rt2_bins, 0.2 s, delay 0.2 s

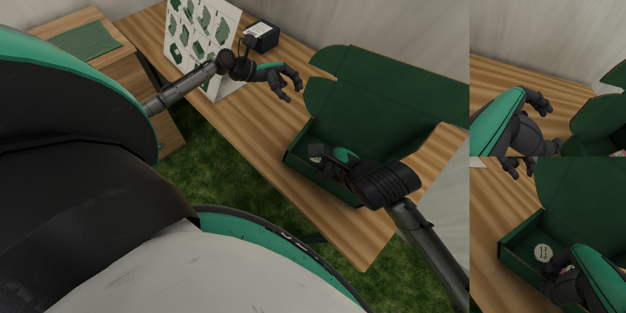R 360 -28 844, -11 16 -98, 99 9 -9, 0, tips 16 39 124, 24 52 126, 7 50 124, -10 40 62, -21 39 56. L 525 153 904, -7 -86 -51, -100 8 0, 45, tips 15 -17 125, 23 -76 126, 7 -77 125, -10 -41 66, -21 -39 59. Base. Head 35 59. Camera 94 39 1308, 34 30 -89, 57 -82 -5

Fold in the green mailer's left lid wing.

0 128 128 125 128 128 128 255 128 128 128 128 128 128 128 128 128 128 129 127 127 129 127 128 128 128 128 128 128 136 128 128 128 128 128 128 128 128 128 128 128 128 128 128 128 128 128 128 128 128
